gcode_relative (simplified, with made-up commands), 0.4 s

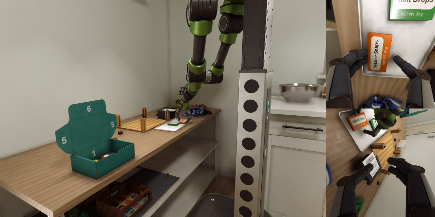R 533 -397 194, 18 82 -54, 14 52 84, 32, tips 0 -25 146, 12 24 147, -12 24 146. L 438 -243 29, 0 0 -100, 99 10 0, 57, tips 0 38 145, 12 -37 147, -12 -37 146. Base. Camera -311 1115 407, 56 -81 -18, -82 -56 -3

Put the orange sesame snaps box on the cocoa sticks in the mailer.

T1 G91 G1 X0.0 Y0.0 Z0.0 A0.0 B0.0 C0.0 S32.0
T2 G91 G1 X8.5 Y0.6 Z0.1 A0.0 B0.0 C0.0 S57.8
